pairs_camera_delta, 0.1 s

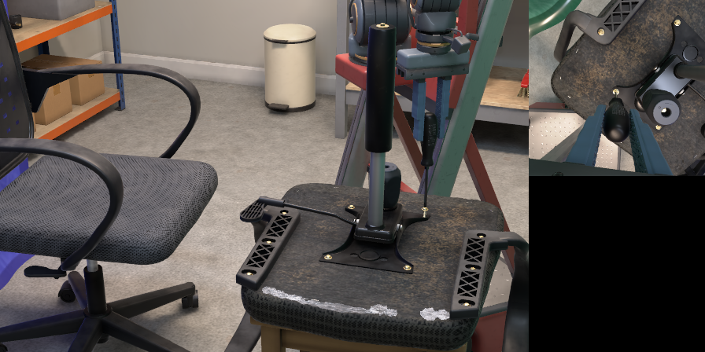R 320 -85 1714, 2 92 39, -96 12 -24, 33. Camera 1443, -2 -91 -41

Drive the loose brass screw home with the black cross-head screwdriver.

position x=+0 y=+0 z=+0 rotation rx=-0.1 ry=-0.1 rz=+0.0 grip=-10
